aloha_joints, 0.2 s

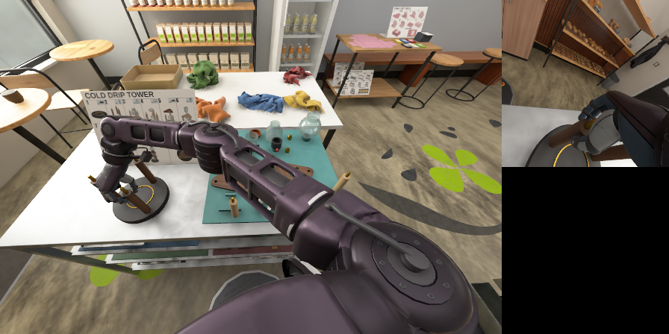R joints 81 -8 -85 42 115 -74 -72, 501 176 957, 0 0 -100, -46 89 0, 23, tips 13 19 105, 20 55 105, 6 55 106, -8 34 56, -18 33 50. Torso joints 683. Base. Head -28 52. Camera 118 -35 1398, 55 -29 -78, -46 -89 0
[1.419, -0.147, -1.483, 0.738, 2.000, -1.300, -1.264, 0.29, 0.013, 0.019, 0.105, 0.020, 0.055, 0.105, 0.006, 0.055, 0.106, -0.008, 0.034, 0.056, -0.018, 0.033, 0.050, 0.683, 0.000, 0.000, 0.000, -0.481, 0.900]

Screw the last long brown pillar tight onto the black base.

[1.428, -0.018, -1.536, 1.027, 1.887, -1.064, -0.838, 0.08, 0.013, 0.028, 0.103, 0.020, 0.055, 0.105, 0.006, 0.052, 0.104, -0.008, 0.034, 0.054, -0.018, 0.033, 0.049, 0.683, 0.000, 0.000, 0.000, -0.481, 0.900]
